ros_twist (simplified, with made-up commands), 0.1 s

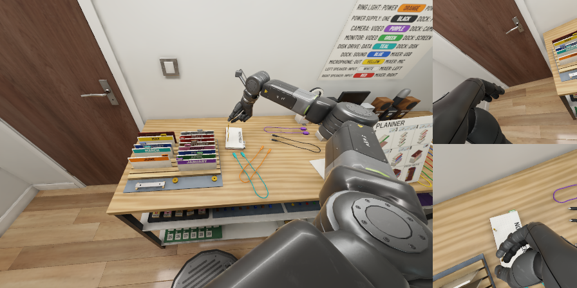R 550 -404 157, 19 63 -75, 27 -77 -58, 9, tips 15 35 125, 24 59 126, 7 59 126, -10 40 66, -22 39 59. L 272 340 477, 0 0 -100, -100 0 0, 96, tips 15 12 123, 21 -106 124, 4 -106 125, -13 -107 122, -28 -104 102. Base. Head -30 44. Camera 76 -41 580, 60 -36 -71, -50 -87 1

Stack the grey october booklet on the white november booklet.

right_twist: {linear: {x: 0.048, y: 0.139, z: 0.008}, angular: {x: -0.77, y: -0.20, z: 0.71}}
right_gripper: {position: 0.009}
right_thumb: {thumb_x: 0.000, thumb_y: 0.000, thumb_z: 0.000}
right_index: {index_x: 0.000, index_y: 0.000, index_z: 0.000}
right_middle: {middle_x: 0.000, middle_y: 0.000, middle_z: 0.000}
right_ring: {ring_x: 0.000, ring_y: 0.000, ring_z: 0.000}
right_little: {little_x: 0.000, little_y: 0.000, little_z: 0.000}
left_twist: {linear: {x: 0.000, y: 0.000, z: 0.000}, angular: {x: 0.00, y: 0.00, z: 0.00}}
left_gripper: {position: 0.096}
left_thumb: {thumb_x: 0.000, thumb_y: 0.000, thumb_z: 0.000}
left_index: {index_x: 0.000, index_y: 0.000, index_z: 0.000}
left_middle: {middle_x: 0.000, middle_y: 0.000, middle_z: 0.000}
left_ring: {ring_x: 0.000, ring_y: 0.000, ring_z: 0.000}
left_little: {little_x: 0.000, little_y: 0.000, little_z: 0.000}
cmd_vel: {linear: {x: 0.000, y: 0.000}, angular: {z: 0.00}}
head: {pan: 0.00, tilt: 0.00}
